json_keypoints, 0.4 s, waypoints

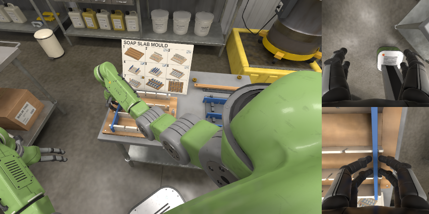R 634 -109 62, 1 1 -100, 64 77 1, 13, tips 18 -14 146, 18 15 146, -18 15 146, -18 -14 146. L 477 269 128, 0 0 -100, 0 -100 0, 126, tips 18 74 147, 18 -74 147, -18 -74 147, -18 74 147. Base. Head -33 55. Camera 95 -39 765, 48 -31 -82, -55 -84 0
{"right": {"points": [632.3, -110.1, 181.5, 623.0, -121.7, 61.3, 644.1, -96.1, 61.8], "thumb": [18.4, -14.5, 146.4], "index": [18.4, 14.6, 146.2], "middle": [-18.4, 15.0, 146.4], "ring": [-18.4, -14.4, 146.4]}, "left": {"points": [477.6, 268.5, 247.7, 477.4, 195.5, 127.7, 477.4, 341.6, 127.7], "thumb": [18.4, 74.0, 146.6], "index": [18.4, -74.1, 146.5], "middle": [-18.4, -74.1, 146.5], "ring": [-18.4, 74.1, 146.5]}, "base": [0.0, 0.0, 0.000], "head": [-0.579, 0.964]}

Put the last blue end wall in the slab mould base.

{"right": {"points": [619.6, -125.6, 231.2, 610.4, -138.5, 110.9, 629.7, -109.1, 111.4], "thumb": [18.4, -15.6, 146.4], "index": [18.4, 15.6, 146.2], "middle": [-18.4, 14.6, 146.4], "ring": [-18.4, -15.3, 146.3]}, "left": {"points": [477.3, 268.5, 247.8, 477.2, 195.4, 127.8, 477.2, 341.5, 127.9]}}
